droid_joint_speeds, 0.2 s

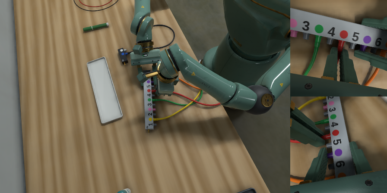R joints 119 24 -88 84 -98 50 -16, 711 33 18, 35 68 -64, 89 -46 -1, 40. L joints 110 17 -60 77 117 -128 -109, 697 84 17, 22 -12 -97, -48 -88 0, 6. Torso joints 65. Camera 827 349 676, -10 -38 -92, -86 50 -11

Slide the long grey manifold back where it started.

[-0.02, -0.01, 0.03, -0.03, 0.08, 0.03, -0.14, 1.00, 0.01, -0.06, 0.01, -0.10, -0.05, 0.01, -0.06, 1.00, 0.000]
